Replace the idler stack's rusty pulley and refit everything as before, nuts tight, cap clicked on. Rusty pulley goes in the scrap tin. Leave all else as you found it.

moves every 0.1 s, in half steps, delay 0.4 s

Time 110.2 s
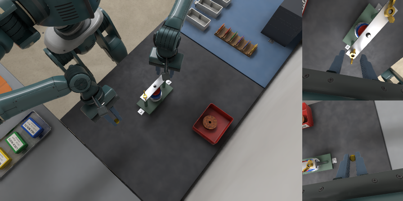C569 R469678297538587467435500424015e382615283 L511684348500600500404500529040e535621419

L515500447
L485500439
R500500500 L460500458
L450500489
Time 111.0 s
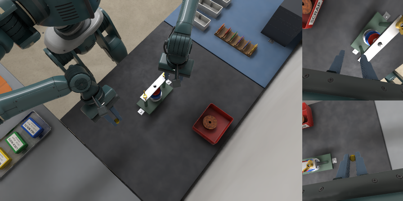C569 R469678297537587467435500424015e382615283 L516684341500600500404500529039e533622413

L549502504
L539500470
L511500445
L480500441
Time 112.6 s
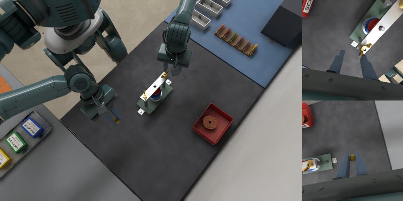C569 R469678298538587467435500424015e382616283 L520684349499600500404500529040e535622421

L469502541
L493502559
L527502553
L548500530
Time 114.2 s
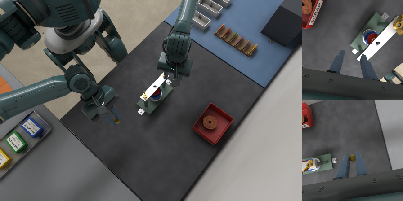C569 R469678298538587467435500424015e382616283 L517681342500600500404500529040e533621416

hold
hold
hold
L497502501500514500495
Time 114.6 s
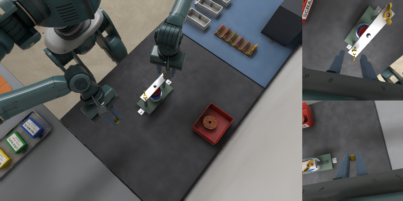C569 R469678298538587467435500424015e382616283 L511681347500600500404500529040e535620418

L496504503500530500492
L496514503500532500500
L496524503500524500500
L496528503500514500500
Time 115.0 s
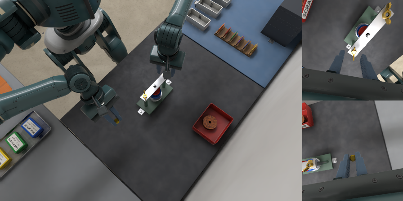C569 R469678297538587467435500424015e382616283 L511681347500600500406500533039e535620418

L499524502
L502514501
hold
L500502500
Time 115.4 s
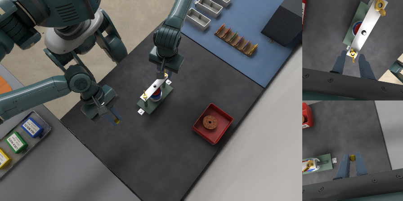C569 R469678297538587467435500424015e382616283 L510686348500600500413500550032e535623418

L500502500500500500476
hold
hold
hold
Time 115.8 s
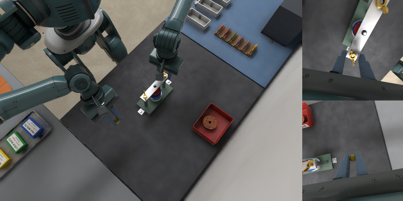C569 R469678297538587467435500424015e382616283 L511687348500600500413500550032e535624418

hold
hold
L500500500500504500500
L500500500500530500500
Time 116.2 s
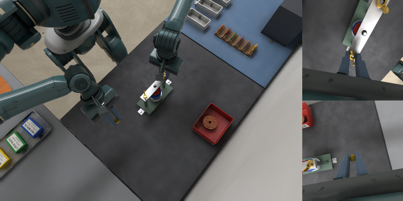C569 R469678297538587467435500424015e382616283 L511687348500600500413500550014e535624418

L500500500500558500500
L500500500501570498500
L500500500501572498500
L500500500500574500500
L498498499500574500500
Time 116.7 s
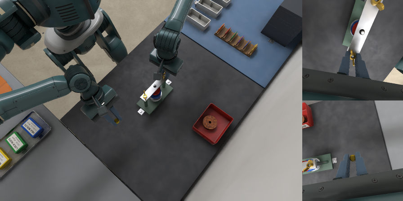C569 R469678297538587467435500424015e382616283 L511687348500600500430500572014e535624418

L500498500500572500500
L498498499500572500500
L500498500500572500500
L499498502500574500500
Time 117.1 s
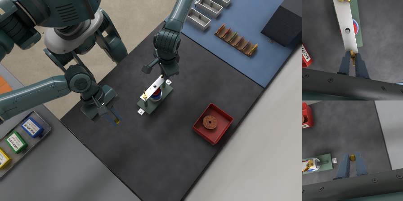C569 R469678297537587467435500424015e382616283 L511687348500600500477500597014e535625418

L499498502501576498500
L499498502501574498500e499494497
L500500500500484500500
hold
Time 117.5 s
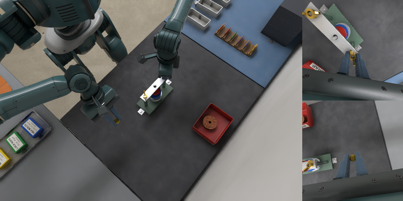C569 R469678297538587467435500424015e382616283 L511687348499600500522500598014e535625418

hold
hold
hold
L500500500500498500520
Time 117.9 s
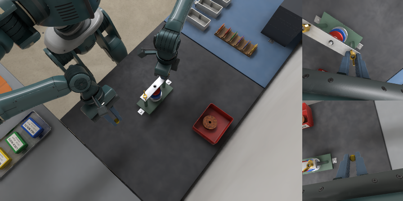C569 R469678297538587467435500424015e382615283 L511687348500600500529500596014e535625418

L500498500
hold
R501498503 L500494500
R513492515 L500476500
R529486532 L500454504
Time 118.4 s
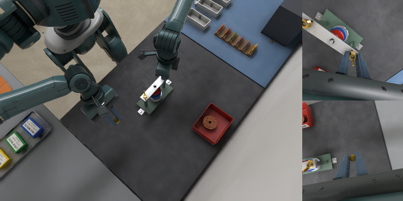C569 R469678297538587467435500424015e382616283 L511687348500600500528500596031e535625418

R551486556 L504430524
R570490576 L510416547
R582494591e634484526 L517426579
R590500599e641486540 L522448604
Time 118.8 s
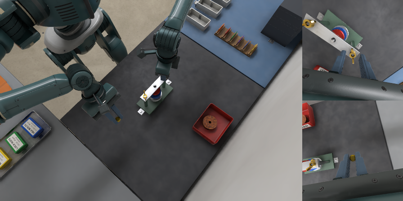C569 R472676301538587467435500424015e387614283 L511682348500600500528500596034e535622419

R585508595e631498551 L525474617
R576518586e612506553 L524492619
R558520564e583510545 L521502604
R537518543e550512529 L516502581
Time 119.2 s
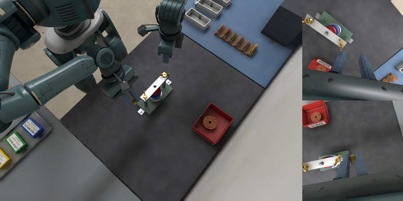C569 R489675319537587467434500424015e414611288 L514667363500600499528500596034e539616434

R517508520e522510513 L509500545
L503500517
R501500498500500500500 L501502503
hold
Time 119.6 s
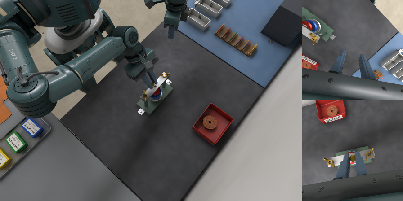C569 R502679335537587467435500424015e433613297 L519666387500600499528501596034e539617457

hold
L500500500
hold
R500502500
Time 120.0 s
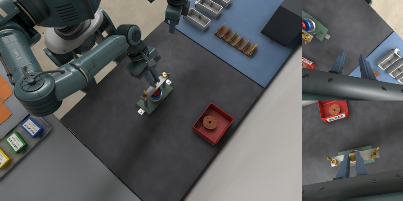C569 R503679335538587467435500424015e434614298 L519666388500600500528500596034e539617460

R502504501
R502510501
R502516501
R500518500
R500518500
hold
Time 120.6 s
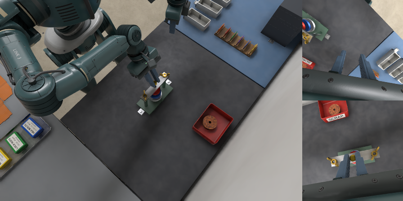C569 R503680335538587467435500424015e434614298 L519666388500600500528500596034e539617460

R500504500
R500510500
R500518500
R500526500
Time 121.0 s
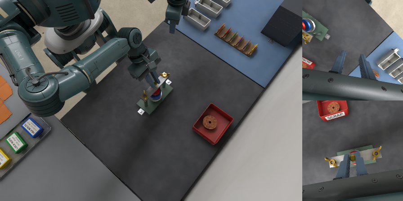C569 R503684335538587467435500424015e434616298 L519666388500600500528500596034e539617460

R500534500
R500536500
R500538500
hold
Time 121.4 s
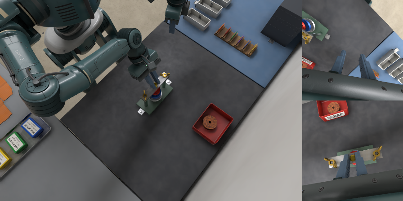C569 R503684335539586467434500424015e435617298 L519666388500600500528500596034e539617459

hold
hold
hold
R500516500
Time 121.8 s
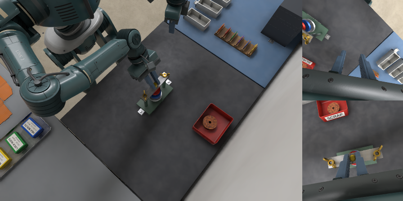C569 R503685335539585466434500425016e435618298 L518666388500600500528500596034e539617460

R500504500
R499498502
R499494502
hold
R500494500500500500512
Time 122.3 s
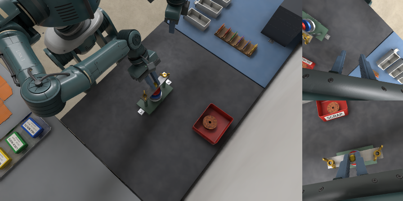C569 R503685335538586467435500424015e435618298 L519666388500600500528500596034e539617460

hold
hold
hold
R500498500
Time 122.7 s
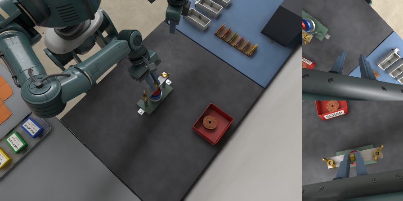C569 R503685335538587467435500424015e435618298 L519666388500600500528500596034e539617460

R499480502
R494456499e488470497
R471432495e471454490
R444422491500500500508
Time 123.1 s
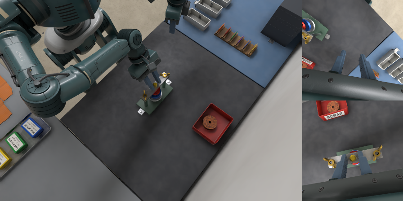C569 R503684335538587467435500424027e434617298 L519666388500600500528500596034e539617460

R415436487
R394458484
R392480483
R405496485
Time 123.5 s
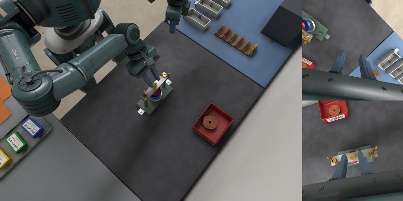C569 R497671334538587467435500424032e428609296 L519666388500600500528500596034e539618460

R435502488
R463502493e469496491
R486502497
hold
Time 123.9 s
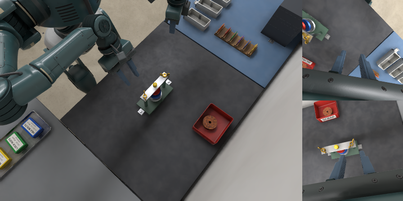C569 R478665331538586467435500424035e411606288 L519666388500600500528500596034e539618460

hold
hold
hold
hold
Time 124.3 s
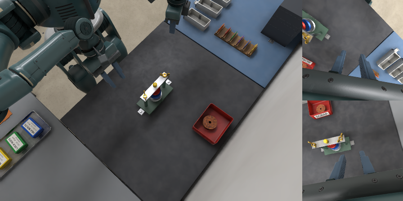C569 R470665330538587467435500424035e406606287 L519666388500600500528500596034e539617460

hold
hold
hold
hold
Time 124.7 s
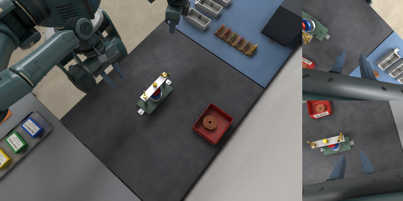C569 R470665330538587467435500424035e407606287 L519666388500600500528500596034e539617460

hold
hold
hold
hold
